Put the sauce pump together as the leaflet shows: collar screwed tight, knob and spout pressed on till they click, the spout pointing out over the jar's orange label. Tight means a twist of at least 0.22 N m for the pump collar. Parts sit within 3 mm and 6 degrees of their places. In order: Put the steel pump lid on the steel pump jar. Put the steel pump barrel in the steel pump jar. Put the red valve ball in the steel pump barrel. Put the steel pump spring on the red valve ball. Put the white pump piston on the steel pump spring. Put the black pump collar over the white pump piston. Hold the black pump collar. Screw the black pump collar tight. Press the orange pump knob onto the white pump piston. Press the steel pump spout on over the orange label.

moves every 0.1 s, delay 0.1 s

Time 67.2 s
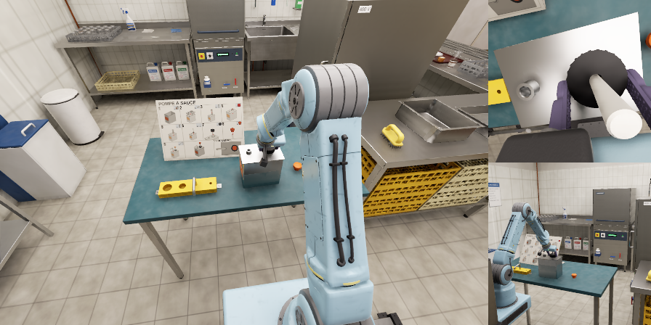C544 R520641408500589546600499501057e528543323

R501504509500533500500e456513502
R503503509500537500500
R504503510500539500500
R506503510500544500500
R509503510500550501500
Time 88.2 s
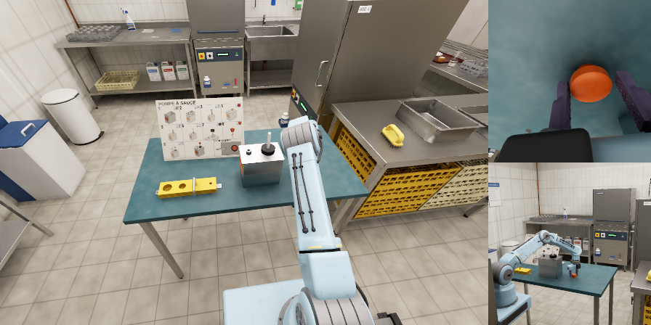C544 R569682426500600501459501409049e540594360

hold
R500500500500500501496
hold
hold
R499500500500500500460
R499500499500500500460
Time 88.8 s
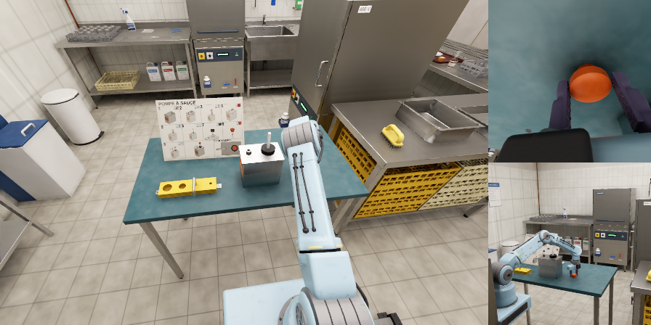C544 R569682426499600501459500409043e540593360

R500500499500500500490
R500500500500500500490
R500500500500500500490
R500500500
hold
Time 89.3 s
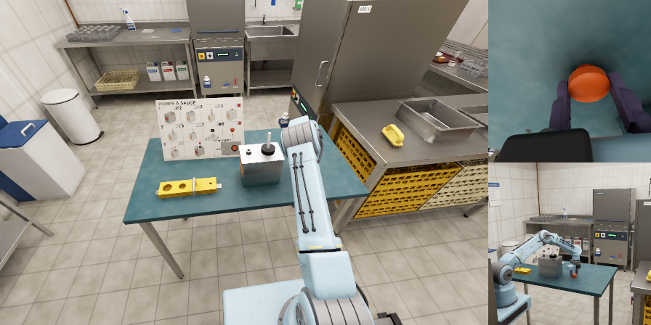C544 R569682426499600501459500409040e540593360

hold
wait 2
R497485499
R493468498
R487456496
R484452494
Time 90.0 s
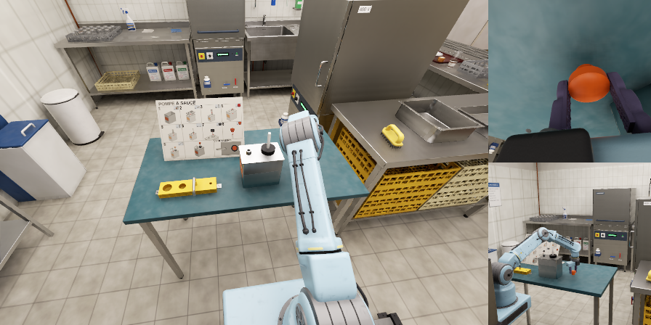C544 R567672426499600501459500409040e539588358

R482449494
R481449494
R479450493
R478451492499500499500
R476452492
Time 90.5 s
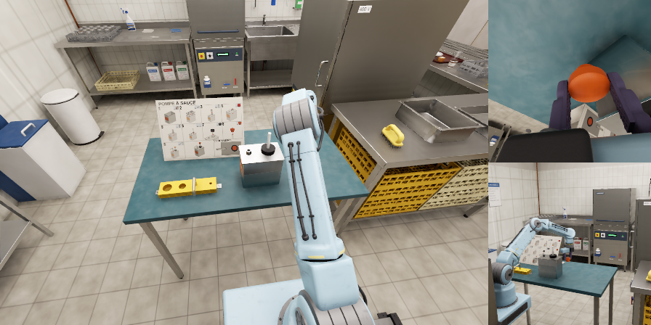C544 R555642422500600501459500409040e530568347

R475453493
R474453492
R472454491
R469456490
R467462489
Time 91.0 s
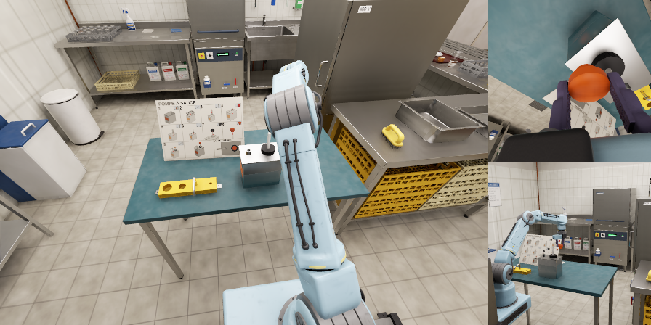C544 R540616417500600500459500409040e523557337

R468481489
R472500491
R484506495
hold
hold
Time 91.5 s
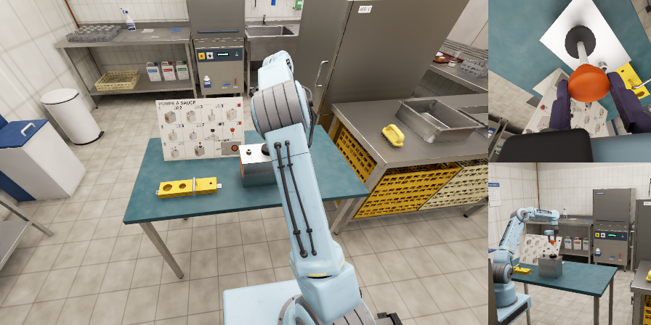C544 R528612413500600500459500409040e517554333

hold
hold
hold
R499502500
R498505500501500500500
R498508500
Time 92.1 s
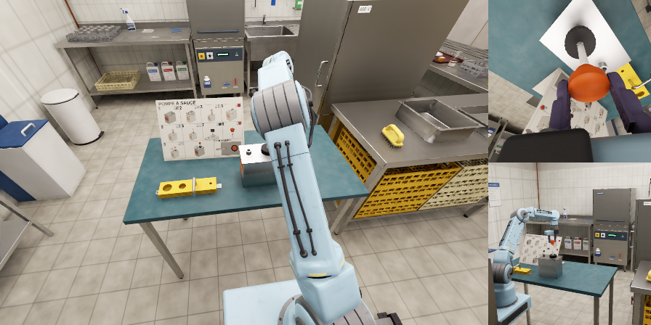C544 R528613413500600500459500409040e517554333

R500510500
R500511500
R500511500
R500512500
R500513500
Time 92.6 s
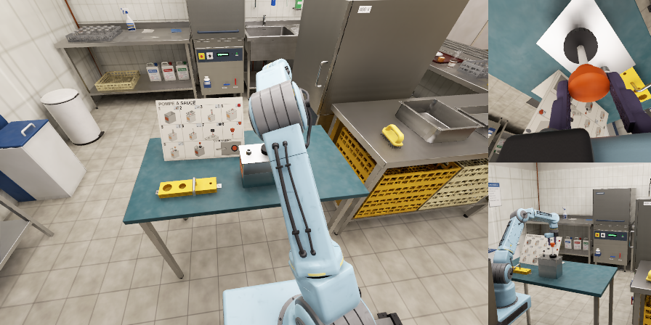C544 R528619413500600501459501409040e516554333

R500512499
R500515500
R500516501
R499515501
R499505501
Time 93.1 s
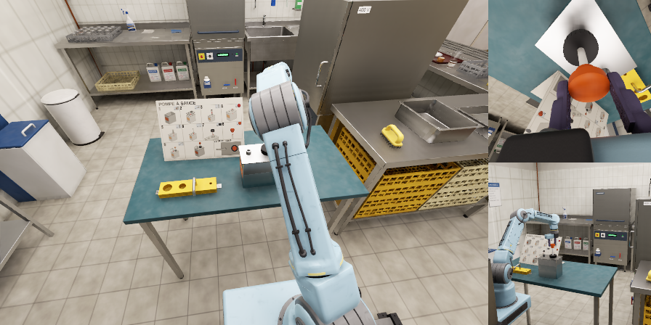C544 R528620413499600501459500409040e516555334

R499493501
R500481501
R500474500
R500483500
R500495500
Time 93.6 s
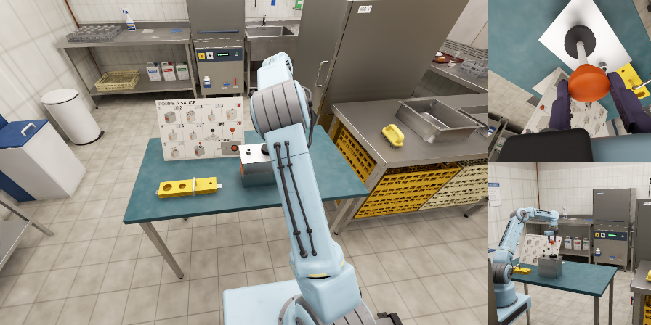C544 R528612413500600501459501409040e517554332

hold
hold
hold
R500507500
R500515500
R500518501
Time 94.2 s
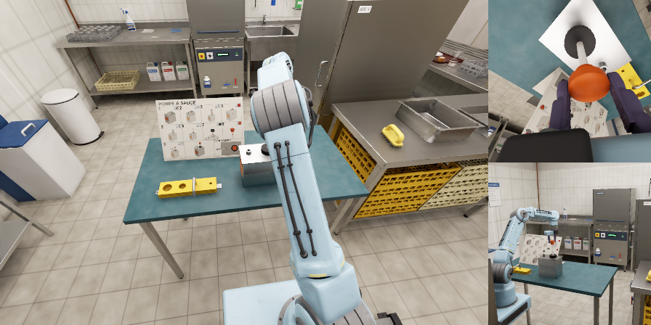C544 R528614413500600501459501409040e517553332

R500516500
R500510500
R500503500500500501514
hold
hold
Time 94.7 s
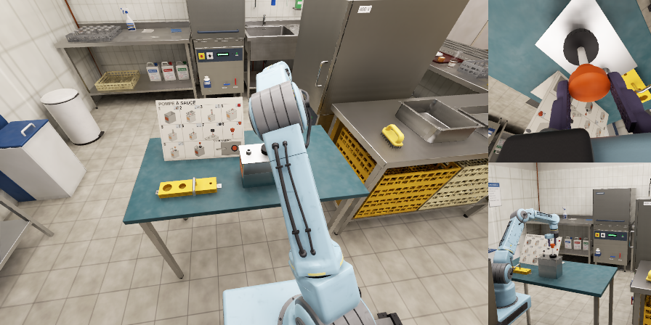C544 R528620413499600501459500409045e516555333

hold
R500497500
R499486501500498500500
R494476501500494499500
R478478496500484499500
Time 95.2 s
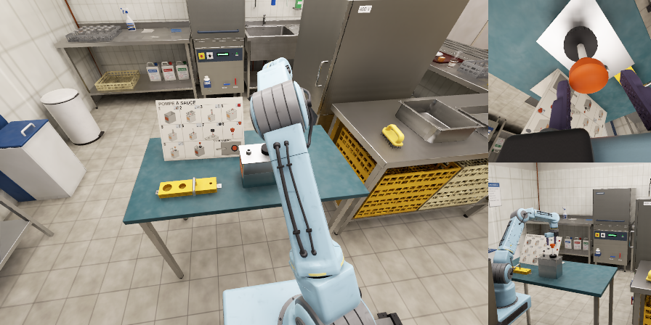C544 R528616413499600501461500408055e517554333

R460487490500473500472
R453502486500468500500
R453516486500467499500
R455524487500469499500
R455527487500469500500
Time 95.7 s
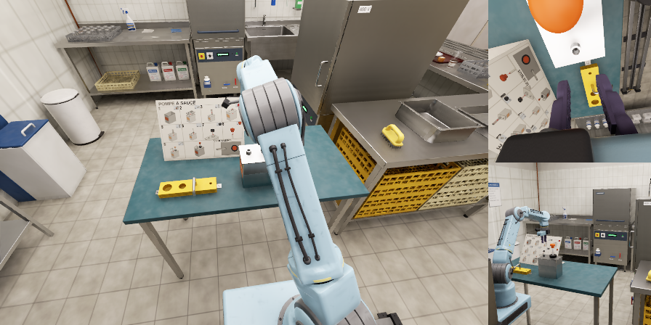C544 R506616408500600501513501401026e511551328

R456528486500469500500
R456529487500469500500
R456528488500470500500
R457528487500470499500
R457528487500470499500
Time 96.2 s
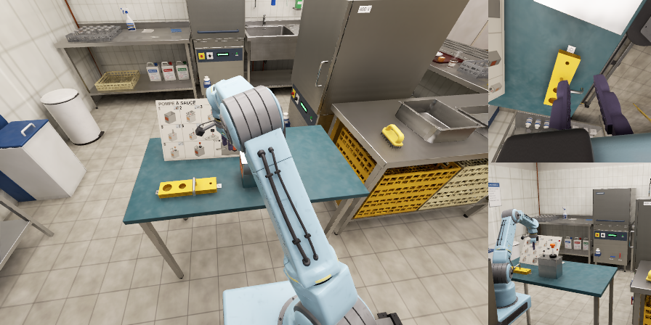C544 R479633400501600501571500429027e501555326

R456529487500469500500
R456529488501469500500
R457528487501470500500
R456529486500469500500
R458529488500470500500
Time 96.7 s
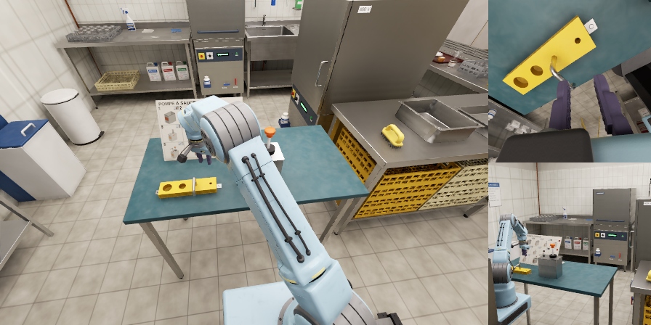C544 R454649394500600502598500482027e491564329

R468527491501474500500
R481524494501480501500
R492515498500489501500
R498505500
R500500500500500500500
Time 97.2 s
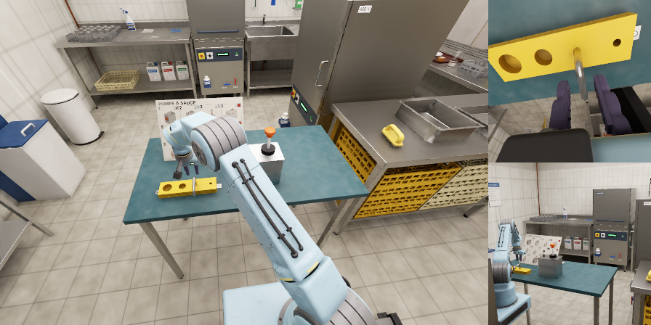C544 R444659391499600502599500512027e487571331

hold
R500502500
R501511502
R502520504
R502525504
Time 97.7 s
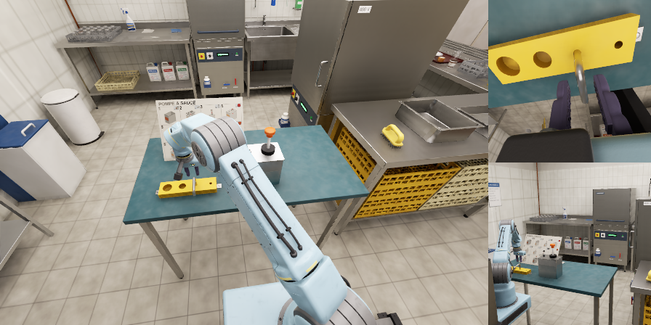C544 R445663392499600502599500512027e486574332

R502523501500500500494
R502515500
R503506500
R502501500
hold
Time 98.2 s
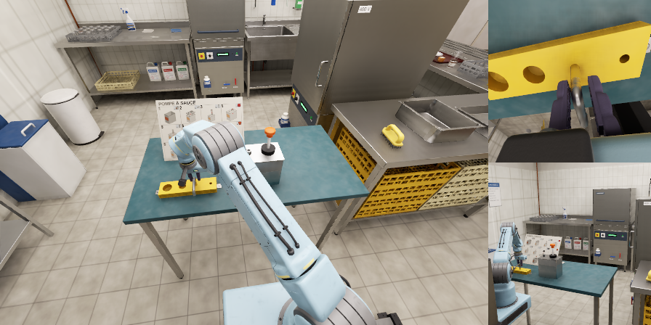C544 R446670392500600502599500512021e486577334

R499500500500500500496
R500500500
hold
R501500500500500500484
hold
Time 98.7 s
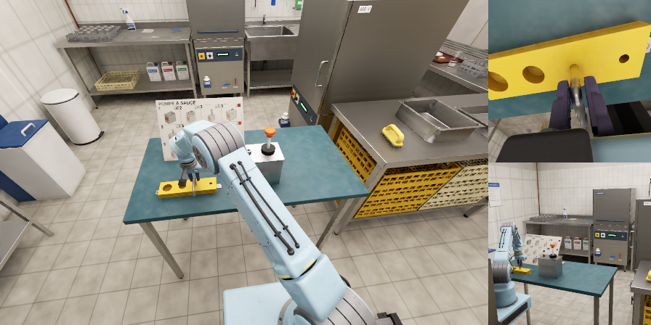C544 R446670392499600502599500512015e486577334

hold
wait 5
R499499500
hold
R499500500
hold
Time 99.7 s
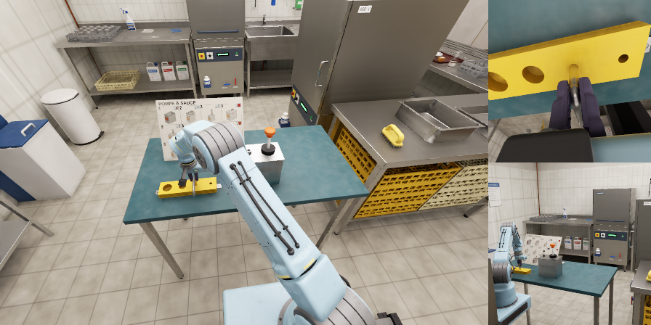C544 R446670392500600502599500512011e486577334

hold
R499485500
R502470501500502501500
R516463505500513501500
R532465509500525500500
R539466510499529500500
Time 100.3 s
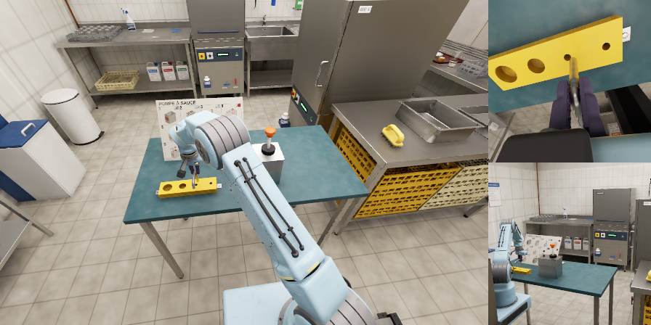C544 R451658394499600503600501498011e489571332

R539466510499530500500
R540466511499530500500
R540466512500530500500
R539467511500530500500
R539467511499530500500
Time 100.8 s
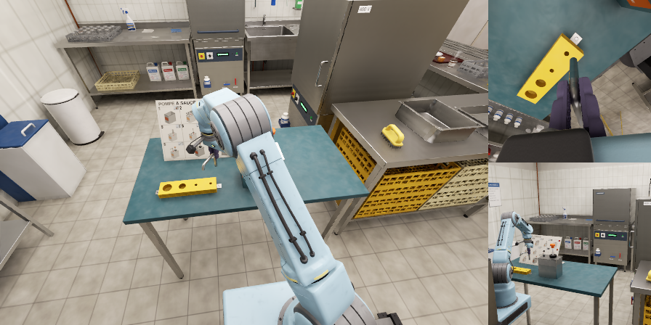C544 R473639399500600502583501444011e498558328

R540467511499530500500
R540468511500531500500
R542470511500531500500
R542475511500530500500
R537490510500527500500
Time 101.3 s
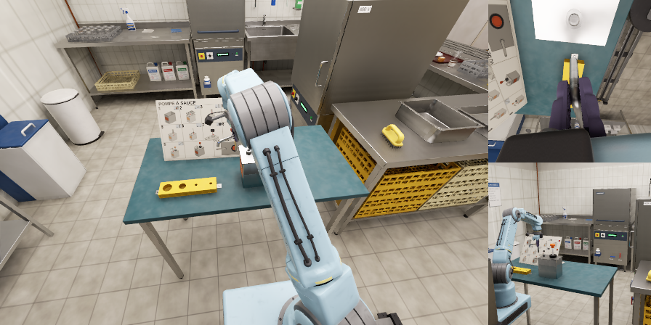C544 R498621405500600501532501405011e508551326

R527505508500521500500
R514508505500511500500
hold
hold
hold
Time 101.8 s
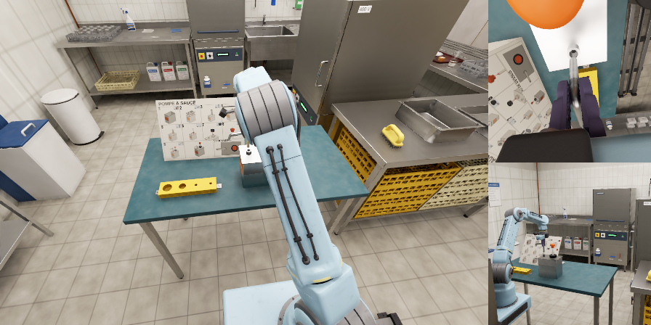C544 R505622407500600501512501401011e510552328

R501502499
R502505499500501500500
R501507499
R500510500
R500511500e496504502
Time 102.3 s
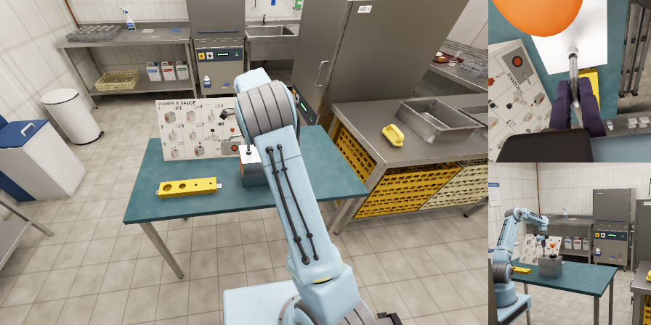C544 R506625407500600501512501401011e509552328

R500511500e496504502
R499511500e497504502
R499512500e498504503
R499512500e499503503
R499512500e499503503
